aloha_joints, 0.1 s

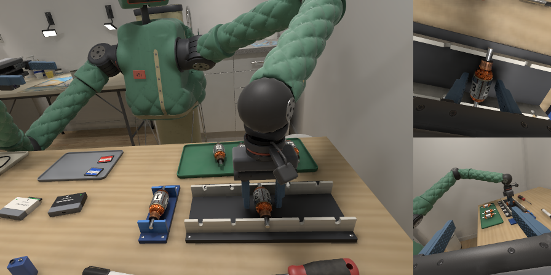R joints 46 31 -18 119 -66 67 -23, 651 -76 1094, -8 99 -7, 99 7 -7, 110. L joints -53 127 38 93 112 -70 32, 807 488 837, -1 0 -100, 10 -100 0, 52. Torso joints 480. Camera 1172 467 1184, -86 -19 -47, -16 98 -10
[-0.917, 2.212, 0.660, 1.625, 1.953, -1.218, 0.550, 0.47, 0.807, 0.548, -0.318, 2.075, -1.146, 1.162, -0.408, 1.00, 0.480]

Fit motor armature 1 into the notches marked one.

[-0.885, 2.215, 0.665, 1.622, 1.970, -1.252, 0.547, 0.47, 0.807, 0.548, -0.317, 2.075, -1.145, 1.162, -0.408, 1.00, 0.480]
